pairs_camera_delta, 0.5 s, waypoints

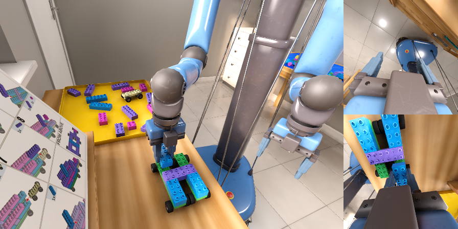R -24 119 517, -7 82 57, -92 16 -35, 31. L 308 136 507, -7 82 57, -71 -44 55, 94. Base. Camera 472, 7 -82 -57

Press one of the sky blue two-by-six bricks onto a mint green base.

R: position x=+0 y=+17 z=+9 grip=-30 | L: position x=+0 y=+0 z=+0 | base forward=+0 left=+0 turn_left=+0.0
